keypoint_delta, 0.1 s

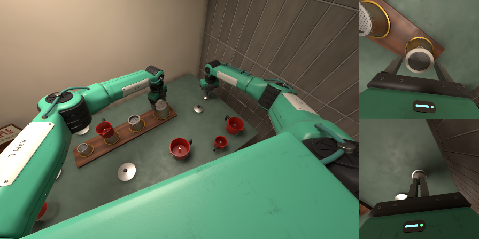R 187 681 679, -1 100 -1, 98 1 18, 7. L -117 617 534, 0 100 0, 52 0 85, 88. Base. Camera 719, 0 82 57, 100 0 0

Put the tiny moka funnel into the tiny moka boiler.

R501496500506501501492500498 L501497501 B500500500
